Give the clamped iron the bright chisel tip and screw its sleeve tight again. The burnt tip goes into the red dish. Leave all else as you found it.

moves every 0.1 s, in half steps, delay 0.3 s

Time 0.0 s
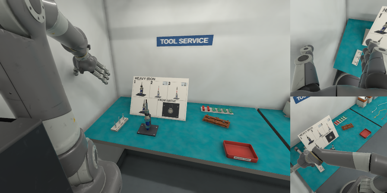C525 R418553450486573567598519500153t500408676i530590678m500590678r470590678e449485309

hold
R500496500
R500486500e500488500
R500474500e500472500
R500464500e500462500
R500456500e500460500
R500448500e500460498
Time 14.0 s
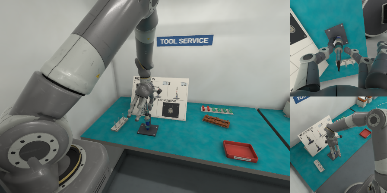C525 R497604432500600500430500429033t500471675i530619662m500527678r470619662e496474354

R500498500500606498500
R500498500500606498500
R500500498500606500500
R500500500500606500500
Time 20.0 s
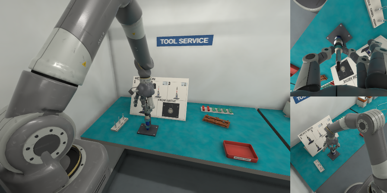C525 R497604432500600500442500581017t500478675i530595676m500518677r470595676e481469360

R500498500500394500500
R500498500500394500500
R500498500500394500500
R500498500500394500500
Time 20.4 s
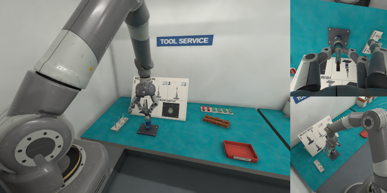C525 R497604432500600500401500512017t500478675i530595676m500518677r470595676e489471356

R500498500500396500500e534518485
R500498502500422500500t500513495m500479491e538522484
R500498502500462500500t500501500m500499500
R500498502500488498500t500498500m500501500
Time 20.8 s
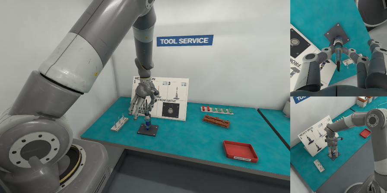C525 R497604432500600500424500435017t500478675i530595676m500518677r470595676e495474354

Rt500497500m500502500
Rt500496500m500502500
Rt500495500i500508496m500505500r500508496
Ri500517491m500505500r500517491
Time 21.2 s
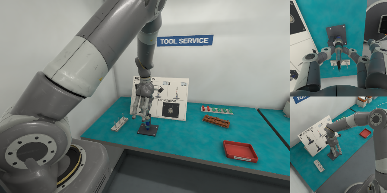C525 R497604432500600500454500411021t500477675i530595676m500521678r470595676e500477352

R498500498500518500500i500517490r500520489
R500500498502558500500i500516489r500516489
R500500500502590500500i500514490r500512491
R498500500500600500500i500511491r500510492
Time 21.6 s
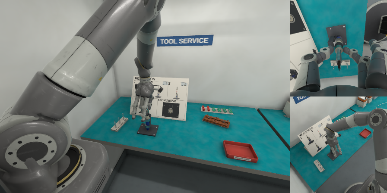C525 R497604432500600500453500412029t500473675i530602673m500525678r470602673e500477352

R498500500500602500500i500507494
R500500500500604500500r500503497
R500498500500606500500i500502498e477490509
R500498500500606500500r500501499
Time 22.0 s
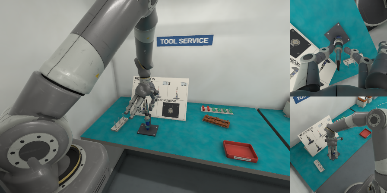C525 R497604432500600500408500462032t500472675i530622659m500527678r470622659e494473354

R502500500500606500500r500504496
R500500500500606500500
R498500500500606500500r500504496
R500498500500606500500
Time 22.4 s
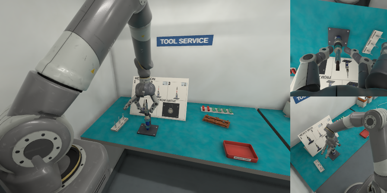C525 R497604432500600500405500532032t500472675i530624657m500527678r470621660e490471356

R500500498500606500500
R500500498500608500500
R498500500500608500500
R500498500500606500500
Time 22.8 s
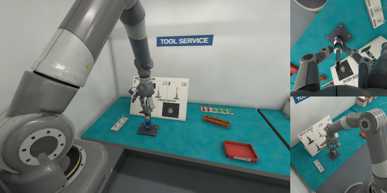C525 R497604432500600500459500591032t500472675i530624657m500527678r470622659e482469359

R500500500500606500500
R500500500500604500500
R500500500500606498500
R500500500500606498500
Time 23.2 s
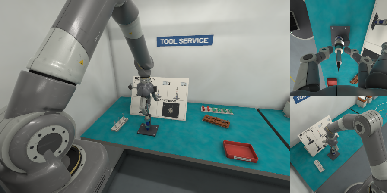C525 R497604432500600500541500591032t500472675i530624657m500527678r470622659e475468362

R498500500500606500500
R500500500500606500500e475500511
R500500500500606500500
R500500500500606500500
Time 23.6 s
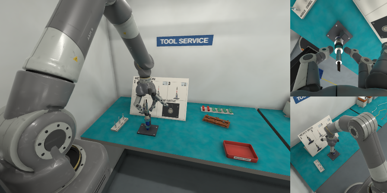C525 R497604432500600500595500532032t500472675i530624657m500527678r470622659e468467366

R498500500500606498500
R500500500500606498500
R500500500500606500500
R500500500500606500500
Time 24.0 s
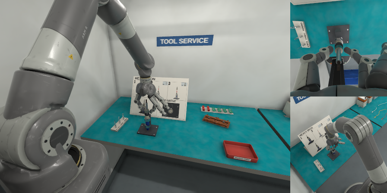C525 R497604432499600500588500452032t500472675i530624657m500527678r470622659e461468368

R500500500500606500500
R500500500500606500500
R500500500500606500500e464512516
R500500500498606500500
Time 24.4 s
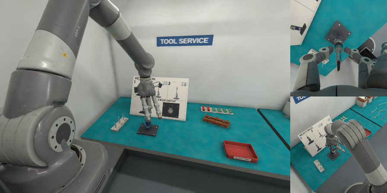C525 R497604432499600500514500401032t500472675i530624657m500527678r470622659e451470373

R500500500498596500500t500504500m500495500r500503497
R500500502500558498500
R500500500500520498500
Rt500503501m500495500r500503497
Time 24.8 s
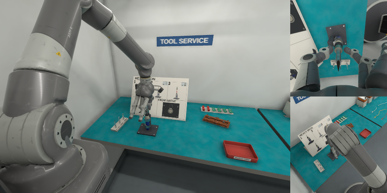C525 R497604432499600500437499422032t500472675i530624657m500527678r470622659e442473377

Rt500503501m500496500
R500500500t500499500m500499500
Rt500514494i500498502m500477490r500501499
R500500500500490500500t500527487i500495504m500459477r500498502
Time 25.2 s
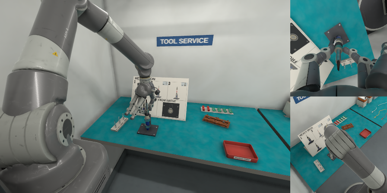C525 R497604432500600500424500435023t500475676i530624657m500521678r470621660e441474377

R500500500500450500500t500532484i500493506m500453471r500494505
R502498498500410500500t500533483i500492506m500453470r500493506
R502498498500394500500t500535482i500492506m500452469r500492506
R502498498500394500500i500492506r500494505
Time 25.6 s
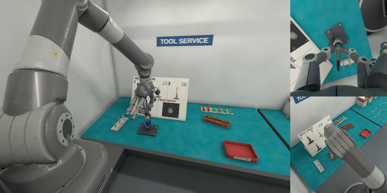C525 R496604432500600500430500428018t500477675i530621659m500518677r470619662e441473377

R502498500500394500500i500492505m500451468r500495504
R502498500500392500500t500533483i500492505m500451469r500497502
R502498500500392500500i500492505
R502498500500392500500i500492504m500452469r500499500
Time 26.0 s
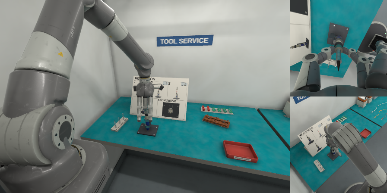C525 R496604432500600500513500401017t500479674i530611667m500518677r470610669e451470373

R502498502502394502500t500532484i500492504m500452470r500498501
R502498502502394502500i500493504r500497502
R501498504502394500500r500495503
R499498504500394500500i500495503m500453471r500496502
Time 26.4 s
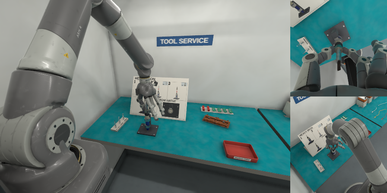C525 R497604431501600499576499435017t500479674i530602672m500518677r470607670e456468370

R499498504500394500500
R499498504500392502500r500498501
R497498503500392502500t500531484r500497501
R497498503500392502500e539502482
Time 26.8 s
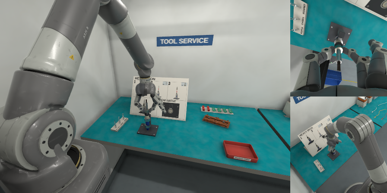C525 R497604431501600500598499522017t500479674i530596676m500518677r470602673e466467366

R495498503500394502500r500497501
R496498501500394502500r500496502
R496498501500392502500
R496498501500394502500
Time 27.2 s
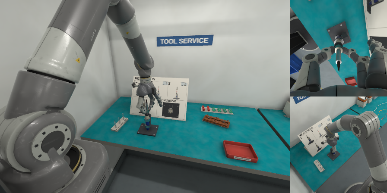C525 R497604431501600500558500581017t500478674i530595676m500518677r470599674e472467364

R496498501500394500500
R494498499500392500500
R494498499500394502500
R496498499498394502500
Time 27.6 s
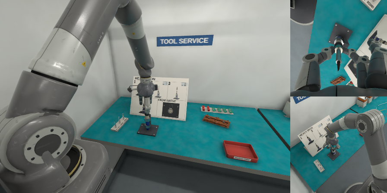C525 R497604432500600500480500598017t500478674i530595676m500518677r470596676e479468360

R497498497498394500500
R497498497500392500500
R497498497500392500500
R498498498498394500500e534514485
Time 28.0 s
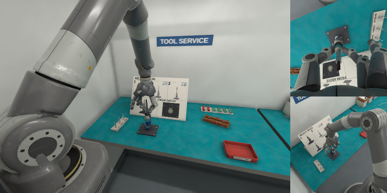C525 R497604432500600500409500542017t500478674i530595676m500518677r470596676e487471357

R498498498498396500500
R498498498500398500500
R498498498500398500500
R500498498500404500500t500526488m500461479r500499500e541522483
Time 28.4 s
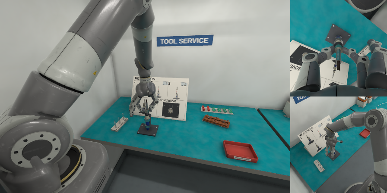C525 R497604432500600500404500471017t500478674i530595676m500518677r470596676e493473355

R500498498500436500500t500510496m500484494
R502498498502476500500t500499500m500500501r500501500
R500498500500496500500t500498500m500501500r500501500
Rt500497500m500502500
